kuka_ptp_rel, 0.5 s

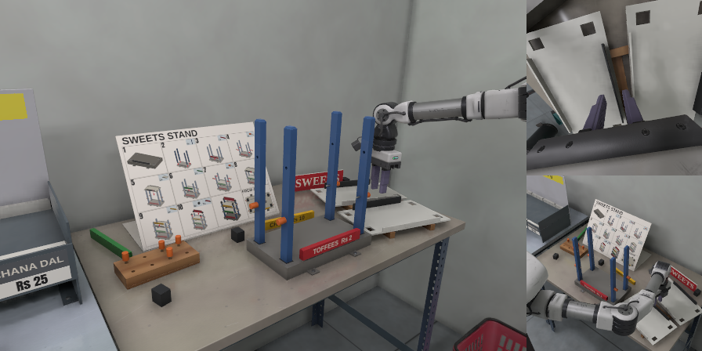R joints 69 87 -100 82 -92 79 -61, 754 -268 86, 0 0 -100, 97 -25 0, 30. Torso joints 664. Base. Camera 109 634 457, 77 -56 -31, -58 -81 1

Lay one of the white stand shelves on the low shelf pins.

PTP_REL {A1 -0.16, A2 -0.58, A3 -0.48, A4 -0.47, A5 -0.43, A6 -0.56, A7 -0.19}
